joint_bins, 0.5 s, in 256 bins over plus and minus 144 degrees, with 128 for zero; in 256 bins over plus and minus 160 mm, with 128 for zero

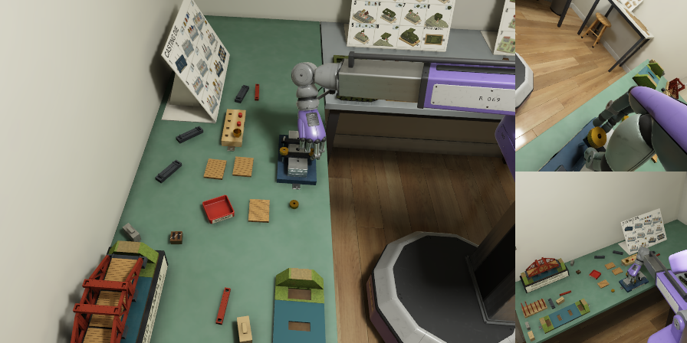R joints 16 80 188 30 -100 -124, 636 -83 79, 1 -1 -100, -30 95 -1, 30, tips 15 25 122, 23 70 123, 6 70 123, -9 31 78, -18 32 70. Torso joints 702. Base. Camera 758 807 975, 3 -66 -75, -100 -7 2

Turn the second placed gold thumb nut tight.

125 128 146 119 120 110 83 128 128 128 128 128 128 128 128 128 128 128 128 128 128 128 128 128 128 128
